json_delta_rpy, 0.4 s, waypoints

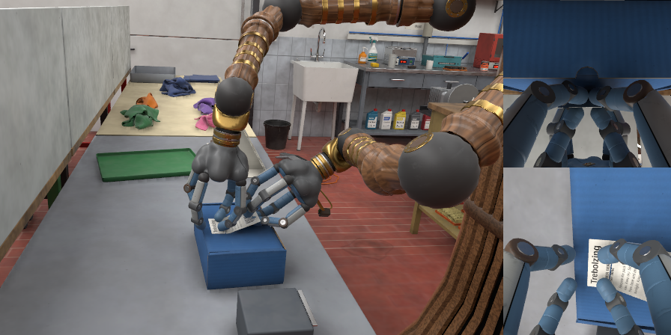R 723 35 104, 15 1 -99, -76 64 -10, 46, tips 0 -34 179, 32 0 178, 0 32 178, -33 0 179. L 627 24 110, 82 8 -57, -47 67 -58, 17, tips 0 17 177, 15 3 176, 0 -20 179, -20 0 179. Base. Camera 782 987 558, -14 -93 -33, -99 13 6

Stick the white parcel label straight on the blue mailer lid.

{"right": {"position": {"x": 0.7, "y": -1.6, "z": -17.4}, "rotation": {"roll": -0.1, "pitch": -1.3, "yaw": -0.1}, "grip": 0.29, "index": {"index_x": 10.5, "index_y": 6.1, "index_z": 5.2}, "middle": {"middle_x": 3.0, "middle_y": 10.0, "middle_z": 5.0}, "ring": {"ring_x": -0.3, "ring_y": 0.0, "ring_z": 0.1}}, "left": {"position": {"x": -19.8, "y": -0.8, "z": 2.5}, "rotation": {"roll": 0.0, "pitch": 0.2, "yaw": 0.0}, "grip": 0.13, "thumb": {"thumb_x": 0.0, "thumb_y": 8.8, "thumb_z": 2.2}, "index": {"index_x": 9.0, "index_y": -3.5, "index_z": 1.6}, "middle": {"middle_x": 0.0, "middle_y": 2.4, "middle_z": -0.4}, "ring": {"ring_x": 1.1, "ring_y": -0.1, "ring_z": -0.6}}, "base": {"forward": -0.1, "left": 0.0, "turn_left": 0.0}}
